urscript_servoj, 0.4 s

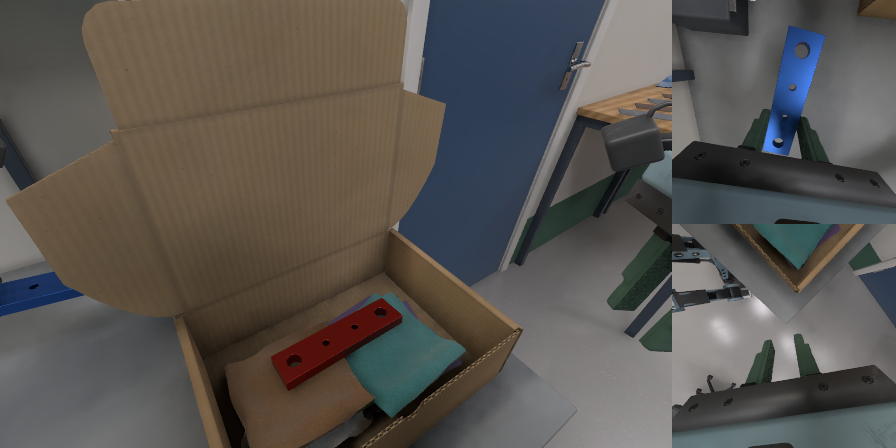R joints 144 59 -80 121 116 -103 -22, 401 -248 154, 0 8 -100, 100 -1 0, 28. L joints 147 71 -94 113 104 -100 -21, 455 363 117, 8 -4 -100, -91 -42 -5, 39. Torso joints 312. Base. Head 0 36. Camera 231 1 368, 81 0 -59, 0 -100 0
servoj([2.5048, 1.0256, -1.3948, 2.1197, 2.0193, -1.7985, -0.3814]) # right
rq_move(189) # right
servoj([2.5723, 1.2309, -1.6338, 1.9739, 1.8092, -1.7397, -0.3744]) # left
rq_move(165) # left
set_torso([0.312])
set_base([0.000, 0.000, 0.0000])
set_head([-0.0002, 0.6270])

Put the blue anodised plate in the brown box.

servoj([2.5042, 1.0273, -1.3946, 2.1201, 2.0190, -1.7980, -0.3826]) # right
servoj([2.5733, 1.2299, -1.6329, 1.9735, 1.8104, -1.7402, -0.3735]) # left
rq_move(255) # left
set_base([-0.011, -0.055, 0.1128])
